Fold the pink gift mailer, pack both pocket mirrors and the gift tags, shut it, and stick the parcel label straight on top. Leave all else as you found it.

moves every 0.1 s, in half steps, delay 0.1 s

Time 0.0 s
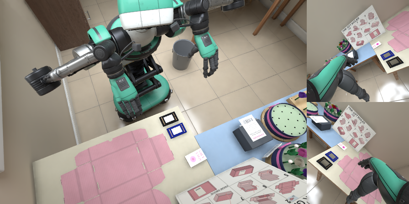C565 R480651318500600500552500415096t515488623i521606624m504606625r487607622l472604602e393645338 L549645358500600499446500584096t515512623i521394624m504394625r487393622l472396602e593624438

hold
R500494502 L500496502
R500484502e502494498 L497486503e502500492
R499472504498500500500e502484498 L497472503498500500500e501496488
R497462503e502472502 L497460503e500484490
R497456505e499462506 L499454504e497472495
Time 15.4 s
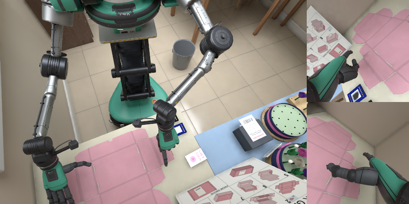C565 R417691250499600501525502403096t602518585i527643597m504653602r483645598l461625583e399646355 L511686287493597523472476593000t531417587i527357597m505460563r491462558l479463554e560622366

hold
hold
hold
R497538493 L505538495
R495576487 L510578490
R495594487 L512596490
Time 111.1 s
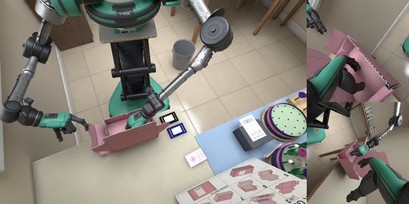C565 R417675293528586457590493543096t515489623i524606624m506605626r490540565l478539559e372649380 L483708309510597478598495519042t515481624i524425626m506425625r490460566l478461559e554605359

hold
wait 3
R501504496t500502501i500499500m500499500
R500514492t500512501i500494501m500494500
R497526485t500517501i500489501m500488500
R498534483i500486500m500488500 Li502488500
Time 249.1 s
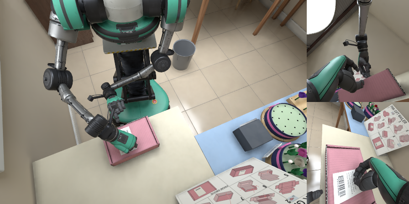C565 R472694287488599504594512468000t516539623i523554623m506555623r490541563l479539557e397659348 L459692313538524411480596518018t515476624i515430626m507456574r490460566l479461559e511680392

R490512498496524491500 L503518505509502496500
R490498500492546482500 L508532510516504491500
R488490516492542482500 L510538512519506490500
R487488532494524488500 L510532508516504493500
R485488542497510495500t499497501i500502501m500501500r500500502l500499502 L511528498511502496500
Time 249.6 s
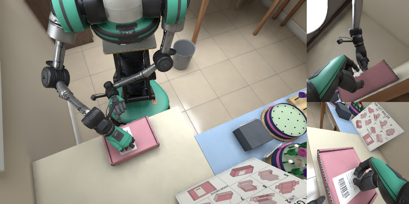C565 R470692291500600500583500445007t516537624i524558625m506558625r490541563l479539557e389664356 L461700315537533413486594530018t515476624i515430626m507456574r490460566l479461559e516682395

R484494544 L509520488
R487506532r500500502l500500502 L509518479
R492520517502500500500t500499500 L509514479
R496528507l501500501 L505510487
R500526502
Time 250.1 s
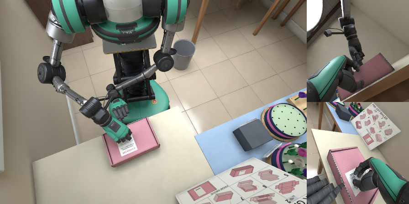C565 R467694297501600500583499444010t515534624i523559625m506559625r490541565l478539559e384665361 L463703312537534413486594531018t515476624i515430626m507456574r490460566l479461559e515682394

R500506502r500499501
R501492496
R510486474m501501500 L500500498
R520486449
R526492438
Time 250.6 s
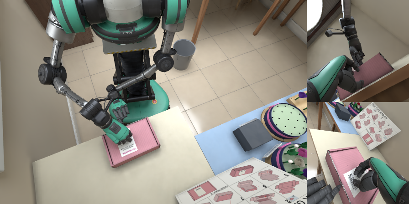C565 R470692290500600500583500444011t515534624i523560626m507560625r490540566l479539560e387664357 L463703312537534414486594531017t515476624i515431626m507456574r490460566l479461559e515682394

R529496437 Li500501499
R525502444
R518510455
R510520474 Li500499500
R504524493
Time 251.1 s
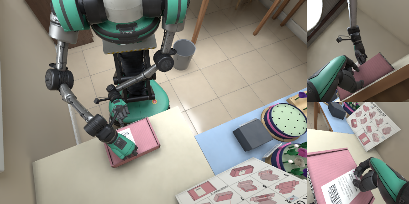C565 R475693279500600501583500444010t515534624i523559625m507559625r490540566l479539560e398662350 L463703311537534414486594531017t515476624i515432625m507456574r490460566l479461559e515682394

R493520515
R485520531m499500501
R481520541
R480520545
R479520547i501500500
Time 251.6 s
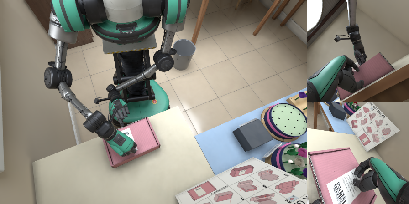C565 R473693285501600498583498444010t515535624i523560625m506559625r490540566l479539560e392664354 L463703312537534414486594531017t515476624i515431625m507456574r490460566l479461559e515682394

R479520547
R479520547i501499500m500501501
R479518547m501501501
R479518547
R482520543t501498501i500499500
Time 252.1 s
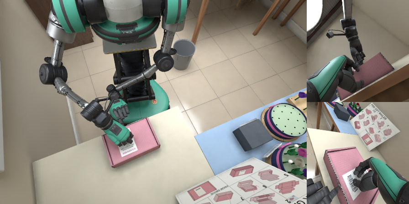C565 R468694295501600498583498444010t515535624i524560625m506559625r490540566l479539560e384665361 L463703312537534414486594531017t515476624i515431625m507456574r490460566l479461559e515682394

R487524530
R492528517i500499500
Rm500501501
hold
Rt501496501i499498500
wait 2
Rt501495501m500502501
hold
L500498500
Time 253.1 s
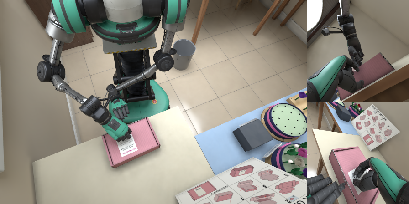C565 R467694298502600498583497444009t515535624i523560626m506559625r490540566l479539560e382665363 L463703312537534413486594531017t515476624i515431625m507456574r490460566l479461559e515682394

hold
hold
Rm500503501 L498502498
Rt501495502
R494518507t502489501i501504499m500509500 L496496507t500507500i500493500
R494498507t502481501i501511500m500516500 L491486523t500512500i500488500e507502504
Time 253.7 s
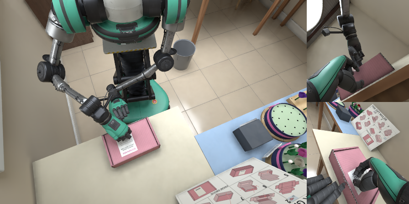C565 R467694298502600498583497444010t515535624i523560626m506560625r490540566l479539560e382665362 L463703312537534413486594531018t515476624i515431625m507456574r490460566l479461559e515682395

R489476502503502503500t502473500i501517499m500522499 L494476536504502501500t500512500i500488500e523506509
R483456492500504502500t500481499i500519499m500521499 L510466539510504502500
R464450476500510502500t499495499i500509500m500506500 L537462537518508504500
R438454455502518500500t498504500i499501501m500497501 L564456527525510508500
R419460441502526500500m500494501 L582452520531512509500e615496526
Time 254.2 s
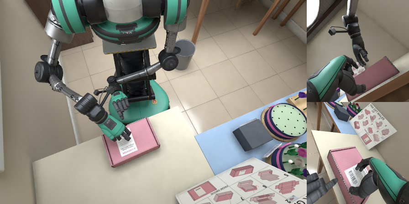C565 R459684294500600500579500438053t516512624i524580625m506582625r490540566l479539560e379662360 L468695321531546417485589544037t515489624i515418625m507456574r490460566l479461559e530684400

R414464438500526500500i500498500 L586450517532514511500e616486524
R414464438500526500500t500502500m500498500 L586450517532514511500e611478525
R414462438500526500500 L586448519533514509500e603470527
R431468450500522502500 L566458517525510508500
R466486476 L533478509
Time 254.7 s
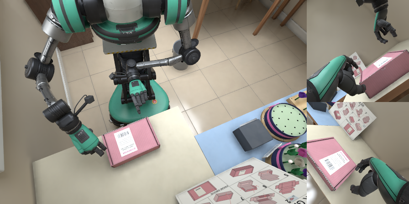C565 R438675278500600500563500422047t515516625i524578625m506578625r490540566l479539560e374655359 L489683327516570431485571568037t515489624i515418625m507456574r490460566l479461559e557678407

hold
L498500500500500500500
R500500500
hold
hold
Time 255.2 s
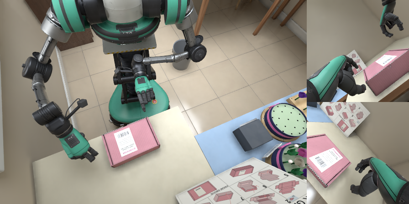C565 R437675277500600500562500421047t515516625i524578625m506578625r490540566l479539560e374655358 L490683327516571431484570569037t515489624i515418625m507456574r490460566l479461559e558678407

hold
hold
hold
hold
hold
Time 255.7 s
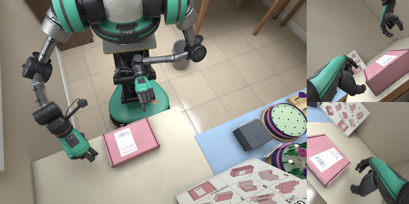C565 R437675277500600500562500421047t515516625i524578625m506578625r490540566l479539560e374655358 L490683327516571431484570569037t515489624i515418625m507456574r490460566l479461559e558678407

hold
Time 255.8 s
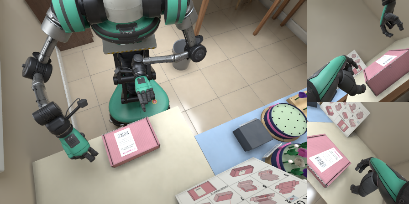C565 R437675277500600500562500421047t515516625i524578625m506578625r490540566l479539560e374655358 L490683327516571431484570569037t515489624i515418625m507456574r490460566l479461559e558678407

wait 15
L500498500
done
